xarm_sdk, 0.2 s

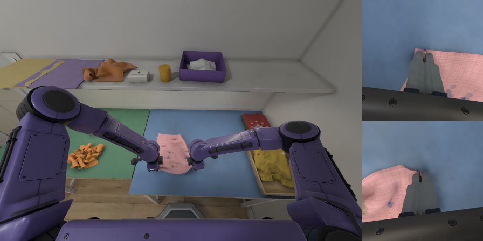R 370 -79 15, 0 0 -100, -97 -26 0, 2. L 365 140 14, 0 0 -100, 100 4 0, 3. Base. Head 0 50. Camera 125 0 715, 64 0 -77, 0 -100 0
right.set_servo_cartesian([369.8, -78.6, 14.7, 179.9, 0.3, -75.2])
right.set_gripper_position(17)
left.set_servo_cartesian([365.2, 140.2, 13.7, -179.9, -0.1, 92.0])
left.set_gripper_position(27)
base.move(0.0, 0.0, 0.0)
head.move(0.0, 50.0)

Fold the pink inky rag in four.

right.set_servo_cartesian([373.9, -82.2, 39.2, 181.8, -0.2, -77.2])
right.set_gripper_position(0)
left.set_servo_cartesian([370.6, 138.8, 39.9, -181.9, -0.1, 91.5])
left.set_gripper_position(54)
